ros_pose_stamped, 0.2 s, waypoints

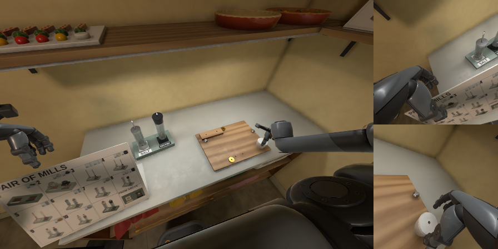R 421 -596 77, 1 -1 -100, 53 -85 1, 44, tips 17 5 124, 27 88 125, 6 44 74, -13 40 66. L 433 356 337, -34 -9 -94, -90 -26 35, 59, tips 17 -9 124, 27 -85 125, 6 -85 125, -16 -85 121. Base. Head -16 47. Camera 127 -22 680, 66 -19 -73, -28 -96 0
right_pose: {position: {x: 0.4211, y: -0.5959, z: 0.0773}, orientation: {x: 0.962, y: 0.273, z: 0.002, w: 0.006}}
right_gripper: {position: 0.0441}
right_thumb: {thumb_x: 0.0169, thumb_y: 0.0050, thumb_z: 0.1237}
right_index: {index_x: 0.0273, index_y: 0.0877, index_z: 0.1254}
right_middle: {middle_x: 0.0056, middle_y: 0.0436, middle_z: 0.0745}
right_ring: {ring_x: -0.0131, ring_y: 0.0402, ring_z: 0.0663}
left_pose: {position: {x: 0.4333, y: 0.3559, z: 0.3368}, orientation: {x: 0.786, y: -0.592, z: -0.110, w: 0.138}}
left_gripper: {position: 0.0594}
left_thumb: {thumb_x: 0.0166, thumb_y: -0.0088, thumb_z: 0.1239}
left_index: {index_x: 0.0270, index_y: -0.0845, index_z: 0.1248}
left_middle: {middle_x: 0.0056, middle_y: -0.0849, middle_z: 0.1247}
left_ring: {ring_x: -0.0160, ring_y: -0.0850, ring_z: 0.1207}
base: {forward: 0.0000, left: 0.0000, turn_left: 0.000}
head: {pan: -0.280, tilt: 0.820}

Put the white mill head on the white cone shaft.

right_pose: {position: {x: 0.4203, y: -0.5957, z: 0.0611}, orientation: {x: 0.962, y: 0.274, z: 0.002, w: 0.006}}
right_gripper: {position: 0.0413}
right_thumb: {thumb_x: 0.0169, thumb_y: 0.0081, thumb_z: 0.1238}
right_index: {index_x: 0.0273, index_y: 0.0857, index_z: 0.1254}
right_middle: {middle_x: 0.0056, middle_y: 0.0436, middle_z: 0.0735}
right_ring: {ring_x: -0.0131, ring_y: 0.0402, ring_z: 0.0653}
left_pose: {position: {x: 0.4335, y: 0.3559, z: 0.3367}, orientation: {x: 0.786, y: -0.592, z: -0.111, w: 0.138}}
left_gripper: {position: 0.0598}
left_thumb: {thumb_x: 0.0167, thumb_y: -0.0085, thumb_z: 0.1238}
left_index: {index_x: 0.0271, index_y: -0.0847, index_z: 0.1248}
left_middle: {middle_x: 0.0056, middle_y: -0.0851, middle_z: 0.1247}
left_ring: {ring_x: -0.0161, ring_y: -0.0852, ring_z: 0.1207}
base: {forward: 0.0001, left: 0.0000, turn_left: 0.000}
